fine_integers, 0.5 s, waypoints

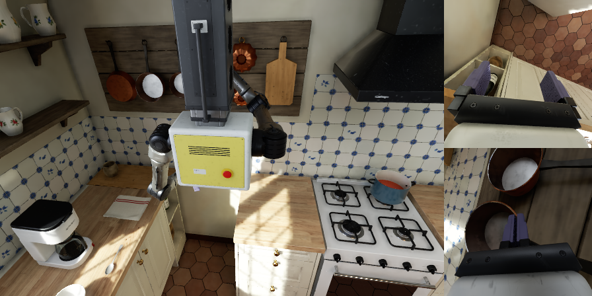R 576 178 803, 58 63 -51, 34 38 86, 3. L 419 243 79, 6 -12 -99, -97 -24 -3, 94. Base. Camera -821 -196 1178, 83 17 -53, 17 -98 -5
57592,17792,80308,8804,22892,12998,266,41897,24320,7882,24191,-19047,1952,9400,0,0,0

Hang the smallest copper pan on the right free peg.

60950,18039,79425,8588,22688,13047,0,41945,24316,7906,24188,-19046,1961,9400,1,9,-1
